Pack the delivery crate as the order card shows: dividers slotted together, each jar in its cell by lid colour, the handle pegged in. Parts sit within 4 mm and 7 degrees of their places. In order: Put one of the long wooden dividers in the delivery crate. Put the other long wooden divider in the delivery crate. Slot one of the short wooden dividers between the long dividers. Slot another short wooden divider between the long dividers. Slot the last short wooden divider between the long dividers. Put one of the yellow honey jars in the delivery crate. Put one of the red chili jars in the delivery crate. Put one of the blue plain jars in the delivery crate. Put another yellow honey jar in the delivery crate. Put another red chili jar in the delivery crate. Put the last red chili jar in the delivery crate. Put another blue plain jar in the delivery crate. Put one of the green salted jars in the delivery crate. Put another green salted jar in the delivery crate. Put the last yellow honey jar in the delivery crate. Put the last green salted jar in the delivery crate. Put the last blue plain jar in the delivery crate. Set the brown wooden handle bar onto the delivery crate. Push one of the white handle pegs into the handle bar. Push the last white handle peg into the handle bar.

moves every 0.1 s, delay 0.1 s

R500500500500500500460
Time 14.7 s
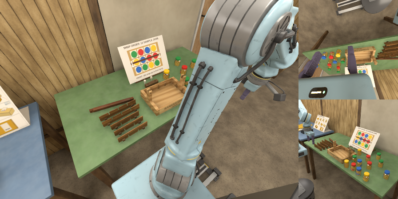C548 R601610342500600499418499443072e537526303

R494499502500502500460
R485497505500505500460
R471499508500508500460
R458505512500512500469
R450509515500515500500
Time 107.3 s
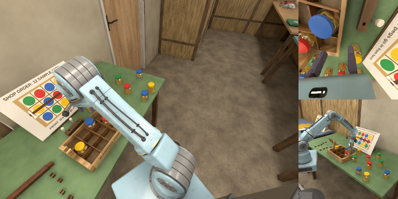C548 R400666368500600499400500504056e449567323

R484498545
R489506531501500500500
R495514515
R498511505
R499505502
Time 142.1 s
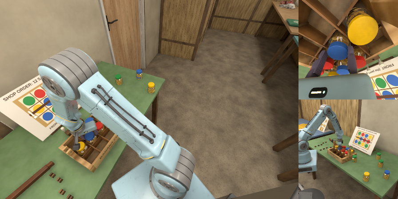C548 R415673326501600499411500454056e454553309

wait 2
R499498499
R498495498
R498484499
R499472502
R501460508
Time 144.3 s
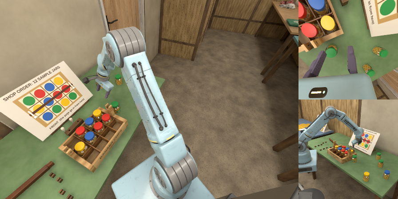C548 R425646394454588489431472567059e485555344

R510509556492526508500
R510511555492526508500
R509513554492526508500
R510514555492526508500
R510516555492526509500
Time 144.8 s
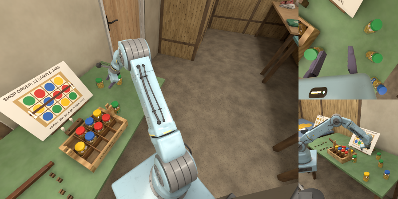C548 R430651421440580501471477593059e488568356

R510517554493525509500
R511517555492526508500
R510517555492526508500
R509516551493525508500
R509515545494522507500
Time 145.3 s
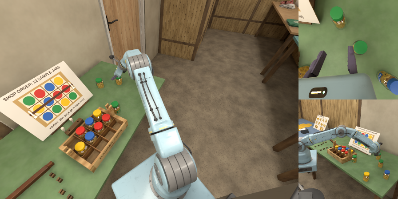C548 R437660454434571522525493597059e490596370

R506517530496515504500
R502519513499506502500
R499512504
hold
R499501500
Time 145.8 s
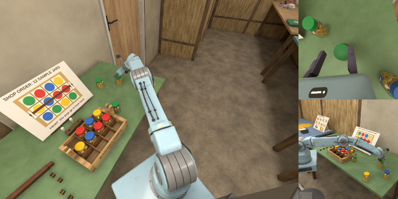C548 R439668465434569530542500591059e491609373

hold
hold
hold
hold
R499507500
R499514500499501500500
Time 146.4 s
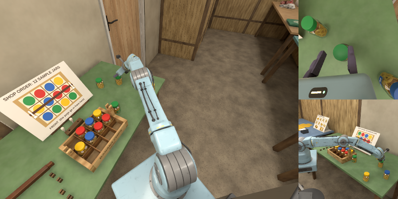C548 R439668465434569531542500591059e491609373

R500516500
R500513500500500500500
R500510500
R500506500
hold
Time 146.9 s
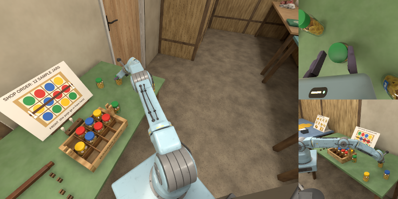C548 R439675465435569530543501590059e491614374

hold
hold
R500500500500500500479
hold
hold
hold
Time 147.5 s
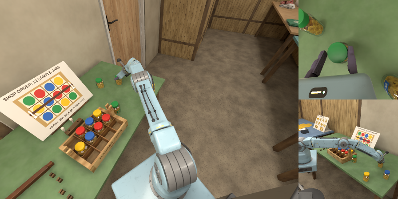C548 R439675465434569530543500590049e491614374

hold
hold
hold
hold
R500487500
R500473499
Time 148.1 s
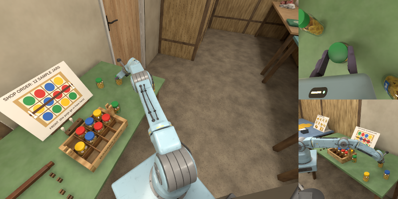C548 R439674465435569530543501590047e491613374

R500458492
R501456482500499500500
R502459467500494500500
R503471454499488500500
R503480448499486500500
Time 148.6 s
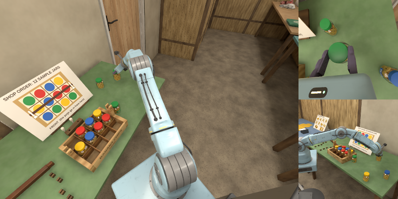C548 R439655454433569527537500593047e491590369

R504483444499487500500
R504485443499488500500
R504485444500488500500
R504486444500488500500
R504485443499487500500
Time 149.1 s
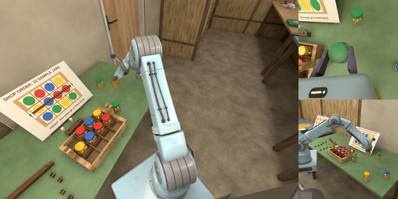C548 R441645424428569511515500599047e498564357

R504485444499487499500
R504486445499488499500
R504486444499488500500
R505485444499488500500
R504485444499488500500
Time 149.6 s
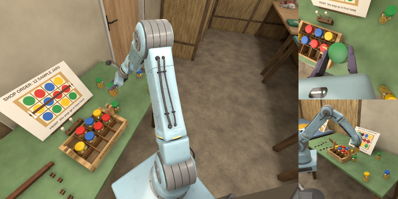C548 R444636391428569493491501600047e504545340

R504487446499488500500
R505490446499486500500
R505496448500485500500
R503507457500489500500
R503518468499494500500e503501502
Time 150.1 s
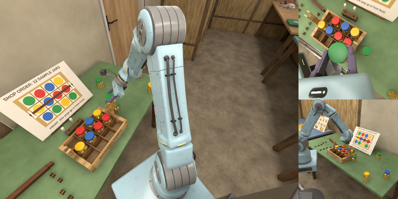C548 R446633363431569477469501595047e507536328

R502527479499497500500
R502532488
R500530494
R501525498
R501514500
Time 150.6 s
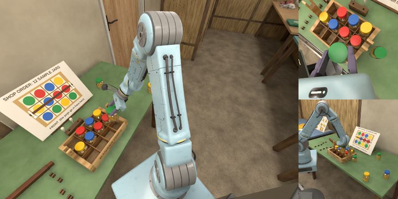C548 R447648356432569475466501594047e506542337

R500506500
hold
hold
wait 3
R501510499
R501519498
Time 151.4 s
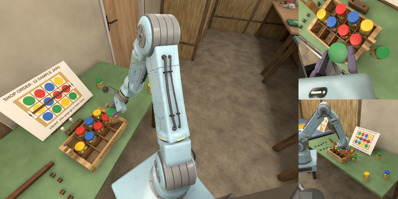C548 R447650357432569475466501594047e506543338

R501522498500500501500
R500519499
R500516500
R500514500
R500517500
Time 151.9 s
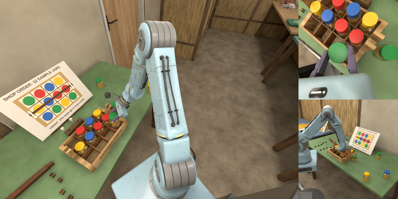C548 R447660356431568475466501594047e505550346

R500520500
R500523500
R501521500
R500515500
R500509500
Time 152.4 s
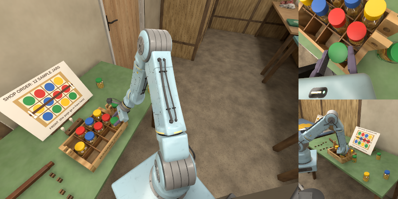C548 R447671356431568475466501594047e504558354

hold
hold
hold
R501501500500500499510
R501501500500500499509
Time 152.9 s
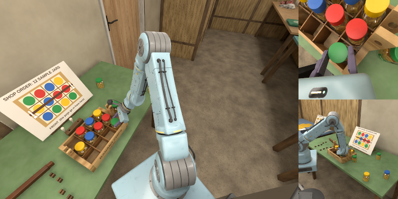C548 R447673356431568475466501594051e504560356

hold
hold
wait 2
R500499501
R499496502
R499487502
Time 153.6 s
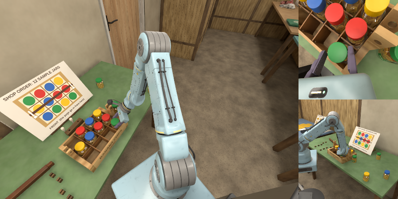C548 R447673356432568475466501594056e504560355

R499476501
R500464500
R499457502500500499503
R497460512502499495503
R495470525504499489500
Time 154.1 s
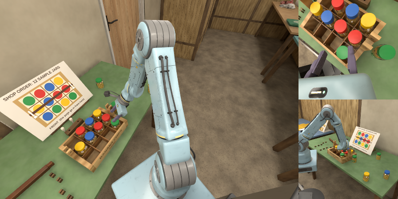C548 R447655358433570475466501594059e504548344

R492486538506500483500
R491499546508501478500
R490506551509500476500
R491508549509500476500
R493514540508500480500
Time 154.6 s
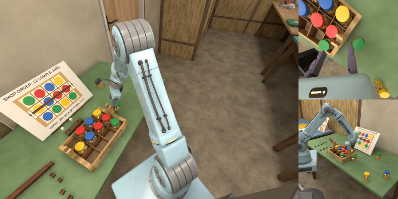C548 R443652383467593486466501594059e485548335

R495520530506500485500
R498527517503501492500
R499531507
R499529502501500499500
R500523500
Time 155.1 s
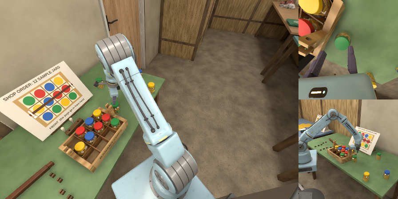C548 R441665391481598492466501594059e474559340

R500513500
R501506500
hold
hold
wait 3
R500506500
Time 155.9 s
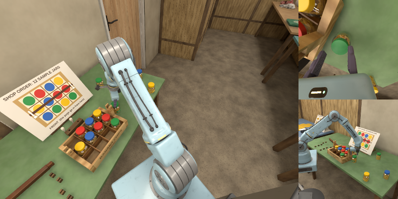C548 R441669391481598492466501594059e473561342

R500512500
R500515500
R500513500
R500509500
R500505500
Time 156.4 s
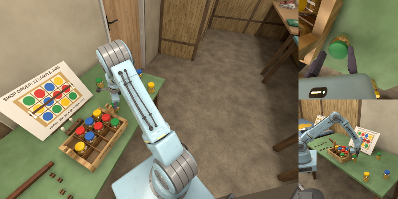C548 R441675391481598492466501594059e472564344

hold
hold
R500500500499500501479
hold
R501500501500500500500
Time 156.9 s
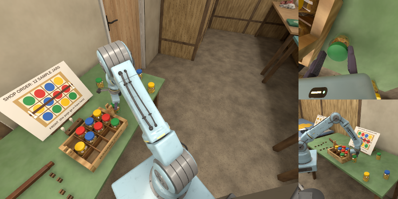C548 R441675391480598492466501594054e473565345

hold
hold
hold
R500486500500500500490
R500471500
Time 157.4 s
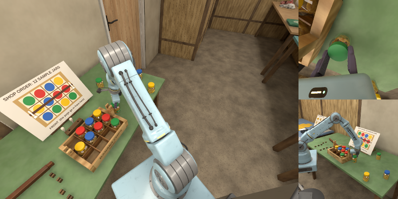C548 R441673391480598492466501594046e473564344

R500457500
R499450500
R500445500
R500444500
R497444497
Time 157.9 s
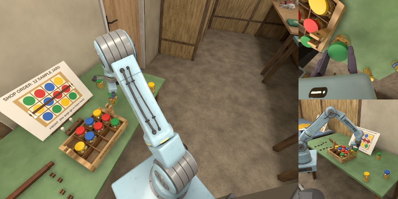C548 R441649392480598492466501594046e476553336

R492447491
R486455481
R478462471
R472476462
R469487457
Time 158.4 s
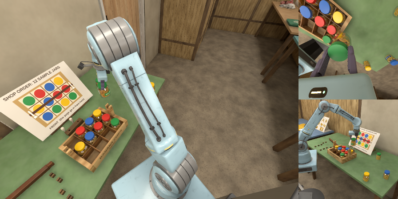C548 R434625382480598492466501594046e479542322

R467497455
R467503455
R467509455
R469514456
R470520459
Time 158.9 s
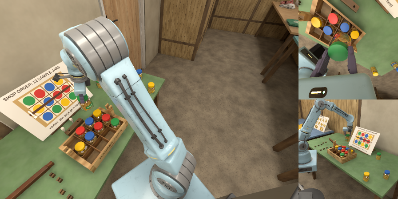C548 R414627355481598492466501594046e473538306

R471525460e484506490
R471528460
R472528461
R473527463
R476527466
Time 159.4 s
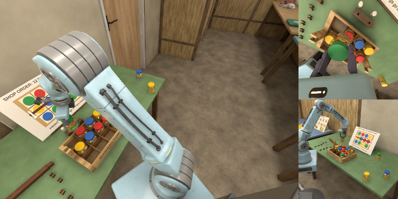C548 R399641334481598492466501594046e463543300

R484525478
R493521490
R498513497
R500506499499500500500
hold
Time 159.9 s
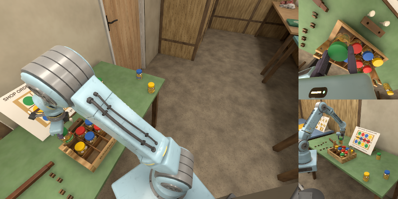C548 R394651327481598492466501594046e457547299

hold
hold
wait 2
R500509500500500501500
R500518500501500501500
R500521500
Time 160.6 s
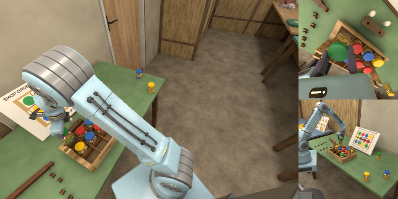C548 R394652328480598492466501594046e456548300

R500518499
R500516500
R500514500
R500517500
R500521500
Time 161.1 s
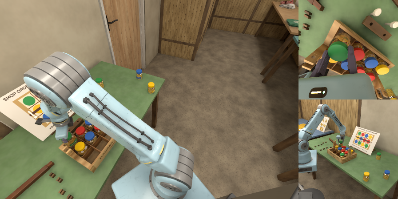C548 R394662327480598492466500594046e452552302

R500522500
R501520500
R500514500
R500509500
R500503500
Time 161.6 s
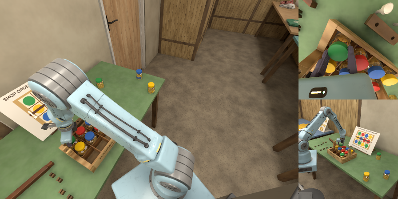C548 R394673327480598492466500594046e448559306

hold
hold
R500501500500500500510
hold
hold
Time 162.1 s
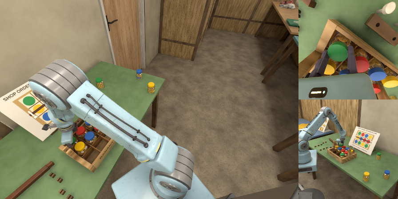C548 R394674327480598492466500594053e448559306

hold
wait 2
R499498502
R499495503
R500484502
R502474503
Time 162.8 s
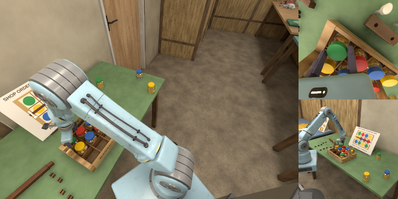C548 R394672328480598492466500594056e448558306

R512468512
R523469524500500499500
R532477534501500498500
R536488537501500498500
R538492540501500497500
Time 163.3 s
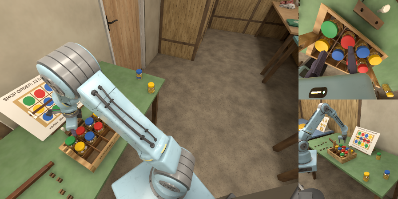C548 R405658340481598493466500594056e458549307

R539491541
R538492540500500498500
R538493540501500497500
R538494540
R538495540501501498500e519499521
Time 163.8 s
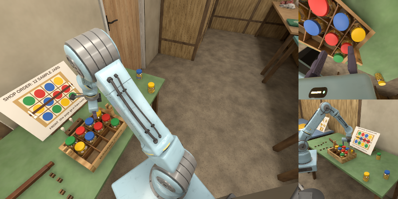C548 R428653364486599494466500594056e470545319

R540496541501501497500
R538497539501500497500
R539499541501500498500
R539501541501500498500
R539502540501500497500
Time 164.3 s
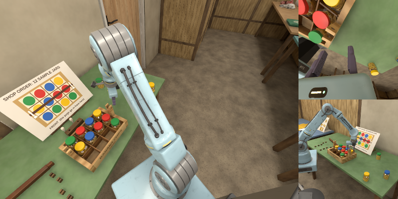C548 R448652384489599496466500594056e477547328

R538504540
R539506541501500498500
R539508541501500498500
R538509540501500498500
R539510540501500497500
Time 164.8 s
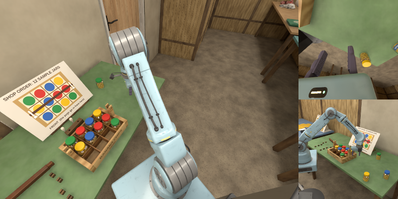C548 R471655408494600497466501594056e486555345

R538510539
R538511539501501498500
R540512540502501498500
R537511539502500498500
R536510537501500498500
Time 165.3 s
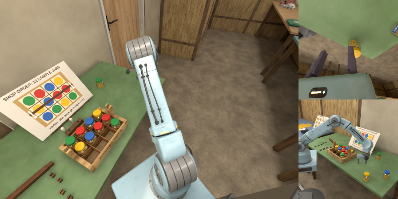C548 R492661429498600499466500594056e495569359

R534512535501500498500
R522515523
R510517511
R503512504
R501505501
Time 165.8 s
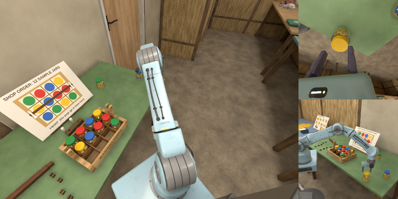C548 R502668440500600499466501594056e501580367

hold
R500501500500500499500
R499500500
hold
hold
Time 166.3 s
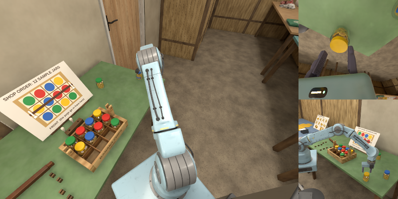C548 R502669440501600500466500594056e500581367

hold
R500506500
R500512500
R500514500
R500512500
R500509500
